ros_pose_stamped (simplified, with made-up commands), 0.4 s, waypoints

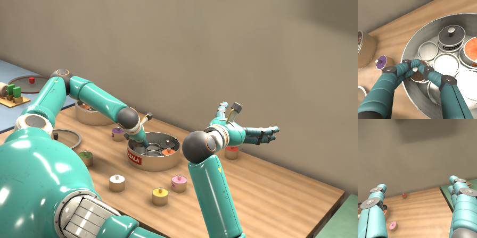R 495 -244 402, 92 40 -7, 37 -90 -22, 126, tips 0 -75 146, 12 74 147, -12 74 147. L 514 341 62, 50 51 -70, 28 -86 -43, 0, tips 0 9 145, 12 -2 144, -12 -13 147. Base. Camera -294 -1115 935, 50 75 -42, 85 -53 6
right_pose: {position: {x: 0.4954, y: -0.2443, z: 0.4021}, orientation: {x: -0.728, y: -0.068, z: -0.648, w: 0.212}}
right_gripper: {position: 0.1261}
right_thumb: {thumb_x: 0.0000, thumb_y: -0.0749, thumb_z: 0.1456}
right_index: {index_x: 0.0115, index_y: 0.0736, index_z: 0.1467}
right_middle: {middle_x: -0.0115, middle_y: 0.0736, middle_z: 0.1467}
left_pose: {position: {x: 0.5137, y: 0.3413, z: 0.0620}, orientation: {x: -0.920, y: -0.069, z: -0.290, w: 0.256}}
left_gripper: {position: 0.0000}
left_thumb: {thumb_x: 0.0000, thumb_y: 0.0090, thumb_z: 0.1446}
left_index: {index_x: 0.0115, index_y: -0.0016, index_z: 0.1443}
left_middle: {middle_x: -0.0115, middle_y: -0.0132, middle_z: 0.1467}
base: {forward: 0.0000, left: 0.0000, turn_left: 0.000}

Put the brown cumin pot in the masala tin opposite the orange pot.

right_pose: {position: {x: 0.4954, y: -0.2442, z: 0.4021}, orientation: {x: -0.728, y: -0.068, z: -0.648, w: 0.212}}
left_pose: {position: {x: 0.5137, y: 0.3413, z: 0.0600}, orientation: {x: -0.920, y: -0.069, z: -0.289, w: 0.256}}
left_gripper: {position: 0.0059}
left_thumb: {thumb_x: 0.0000, thumb_y: 0.0128, thumb_z: 0.1447}
left_index: {index_x: 0.0115, index_y: -0.0056, index_z: 0.1443}
left_middle: {middle_x: -0.0115, middle_y: -0.0179, middle_z: 0.1468}
base: {forward: -0.0001, left: 0.0001, turn_left: 0.000}
